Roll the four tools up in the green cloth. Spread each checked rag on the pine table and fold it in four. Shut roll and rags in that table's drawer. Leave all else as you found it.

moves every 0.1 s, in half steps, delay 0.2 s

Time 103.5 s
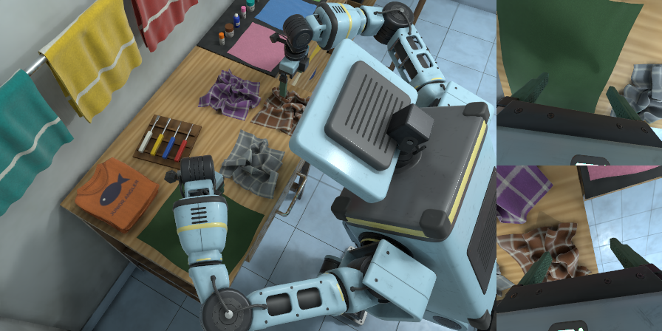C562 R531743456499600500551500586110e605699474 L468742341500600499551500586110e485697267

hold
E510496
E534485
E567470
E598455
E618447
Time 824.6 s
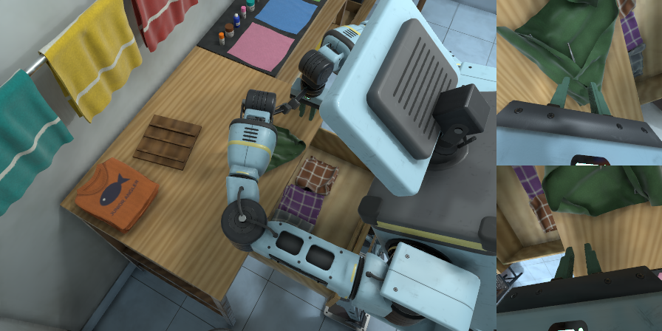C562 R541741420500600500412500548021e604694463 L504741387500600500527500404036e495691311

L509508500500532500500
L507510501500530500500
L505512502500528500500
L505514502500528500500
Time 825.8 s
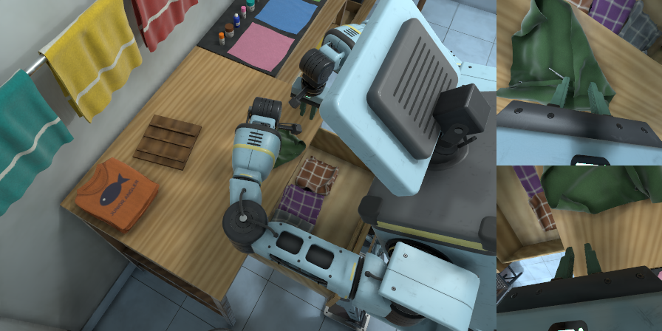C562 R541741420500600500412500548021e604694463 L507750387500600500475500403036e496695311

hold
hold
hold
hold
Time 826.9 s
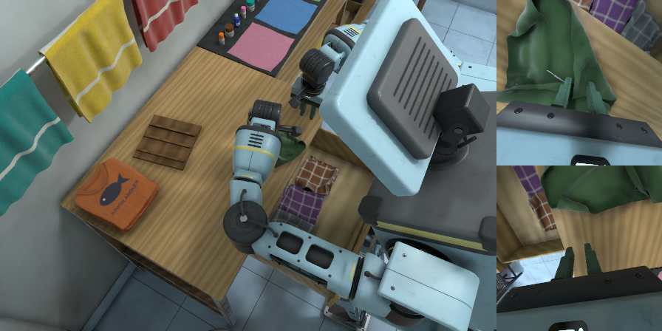C562 R541741420500600500412500548021e604694463 L507752387500600500475500403029e496696311

L499500503500500500495
L501500502
L501500502500500500495
L501498502
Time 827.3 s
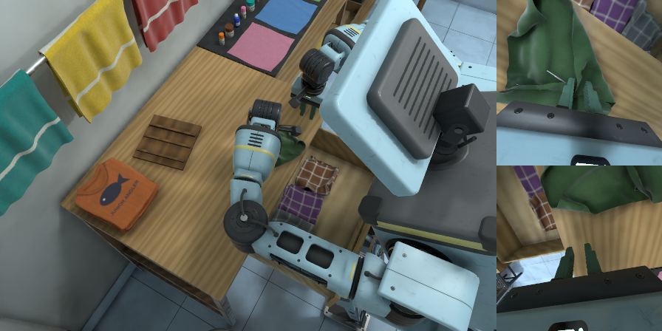C562 R541741420500600500412500548021e604694463 L507752387500600500475500403019e496696311

L501498502500500500496
L500498504
L500500504500500500497
hold
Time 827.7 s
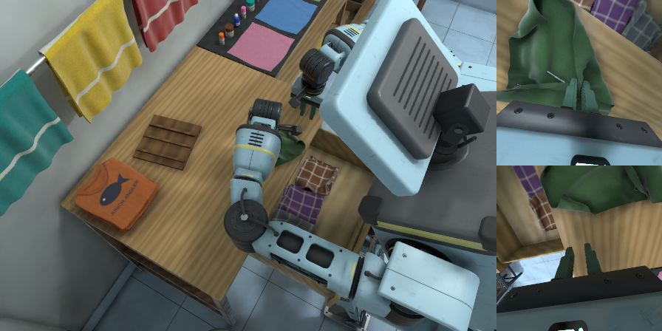C562 R541741420500600500412500548021e604694463 L508751388500600500475500403010e496696312

L501500502500500500497
L500498500
L500498500
hold
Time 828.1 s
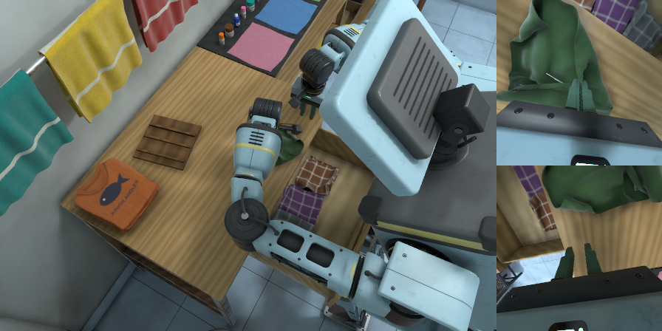C562 R541741420500600500412500548021e604694463 L508751388500600500475500403002e497695312

hold
L500500500500500500505
hold
hold
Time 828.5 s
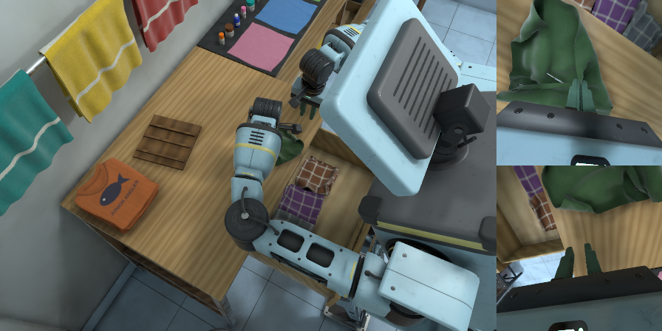C562 R541741420500600500412500548021e604694463 L508751388500600500475500403002e497695312

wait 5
L501494497500490500500
L502488492500482500500
L505482488500480500500
L506478485500478500500
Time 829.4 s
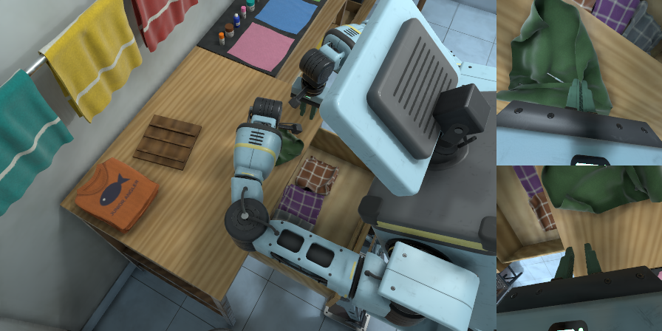C562 R541741420500600500412500548021e604694463 L508750388500600500480500402002e496695312

L507474483500478500500
L507474483500478500500
L504480486500478500500
L502488492500480500500
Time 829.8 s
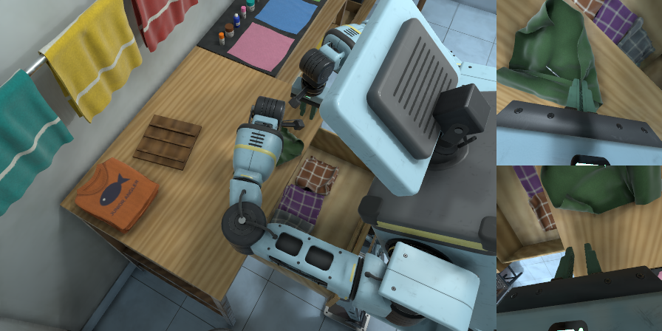C562 R541741420500600500412500548021e604694463 L509744384500600500498500400002e494693309

L503494496499488498500
hold
hold
hold
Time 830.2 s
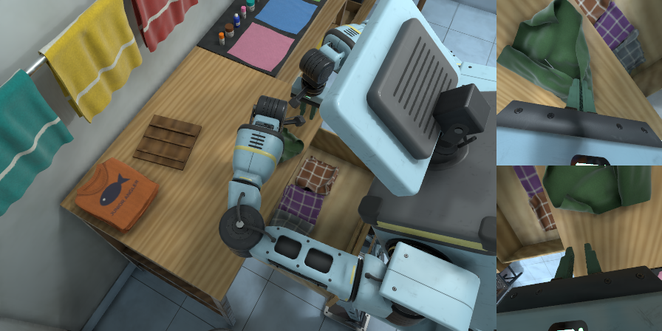C562 R541741420500600500412500548021e604694463 L510743383500600500508500400002e494693308

hold
hold
hold
L502504492501500502512
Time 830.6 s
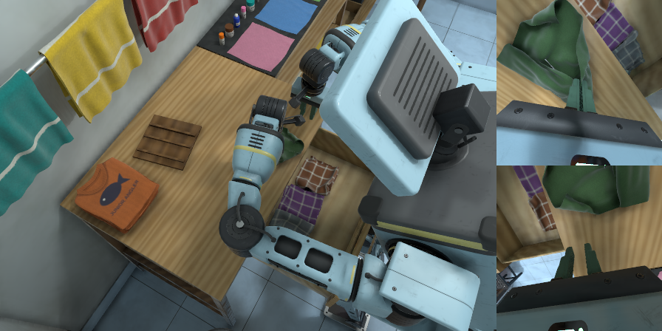C562 R541741420500600500412500548021e604694463 L510743383500600500507500400002e494693308

L505508484501498502520
L505516479500494500500e493504483
L506524481499488498503e494508485
L507524483500482500500
